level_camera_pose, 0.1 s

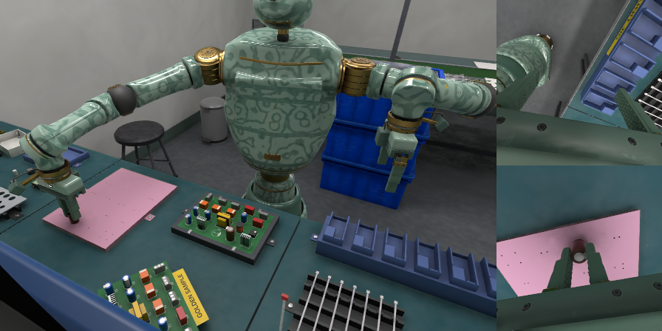R -462 544 600, 0 100 0, -90 0 43, 21. L 346 404 605, 0 100 1, -21 1 -98, 110. Base. Camera 574, 1 54 84, 100 -2 0
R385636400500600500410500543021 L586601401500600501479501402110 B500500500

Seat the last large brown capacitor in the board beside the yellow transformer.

R385635400500600500410500543015
